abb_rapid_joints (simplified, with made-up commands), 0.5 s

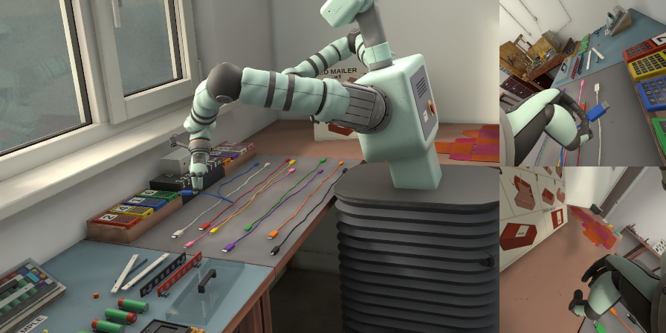R joints 111 85 -107 115 -110 127 -5, 379 -359 103, 4 -17 -98, -98 -18 -1, 9, tips 14 24 90, 15 55 92, 5 37 62. L joints 115 58 -117 93 -119 114 -40, 528 309 66, 12 7 -99, 56 -83 1, 0, tips 14 -32 91, 16 -43 92, 5 -37 57. Torso joints 157. Base. Camera -238 1489 573, 43 -85 -30, -90 -42 -8
T_ROB_R: MoveAbsJ [110.9,84.8,-107.4,115.3,-110.4,126.7,-5.4], v10, fine, tool0;
T_ROB_R: g_MoveTo 9.3;
T_ROB_R: Set_thumb [14.5,23.8,90.3];
T_ROB_R: Set_index [14.7,54.9,91.5];
T_ROB_R: Set_middle [5.2,36.6,62.2];
T_ROB_L: MoveAbsJ [115.1,58.0,-116.8,93.1,-119.0,114.2,-40.3], v10, fine, tool0;
T_ROB_L: g_MoveTo 0.0;
T_ROB_L: Set_thumb [14.2,-31.7,90.6];
T_ROB_L: Set_index [15.9,-42.9,91.7];
T_ROB_L: Set_middle [5.4,-36.9,56.7];
Set_torso [157.3];
Set_base [0.0,0.0,0.0];

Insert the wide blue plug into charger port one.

T_ROB_R: g_MoveTo 9.1;
T_ROB_R: Set_thumb [14.5,23.7,90.4];
T_ROB_R: Set_index [14.6,55.4,91.6];
T_ROB_R: Set_middle [5.2,36.6,62.1];
T_ROB_L: MoveAbsJ [117.1,52.6,-116.4,98.4,-123.0,109.3,-45.6], v150, fine, tool0;
T_ROB_L: Set_thumb [17.2,-47.6,80.6];
T_ROB_L: Set_index [19.5,-28.8,81.2];
T_ROB_L: Set_middle [5.4,-36.9,53.9];
Set_base [0.1,-0.1,0.0];
